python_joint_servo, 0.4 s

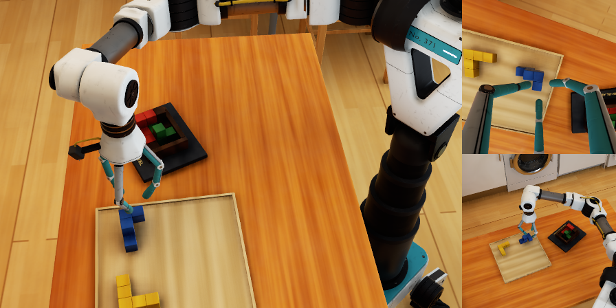R joints 86 47 -72 76 -98 102 -11, 612 -275 96, 0 0 -100, -79 -62 0, 42, tips 0 -25 199, 27 16 199, -23 13 199. Torso joints 360. Base. Camera 982 382 1050, -46 -47 -75, -72 70 0
arm.servo_j([1.498, 0.821, -1.253, 1.330, -1.706, 1.780, -0.186])
arm.gripper.move(0.042)
arm.move_thumb(0.000, -0.025, 0.199)
arm.move_index(0.027, 0.016, 0.199)
arm.move_middle(-0.023, 0.013, 0.199)
torso.move(0.360)
base.move(0.000, 0.000, 0.000)

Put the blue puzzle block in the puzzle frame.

arm.servo_j([1.495, 0.815, -1.255, 1.324, -1.710, 1.778, -0.181])
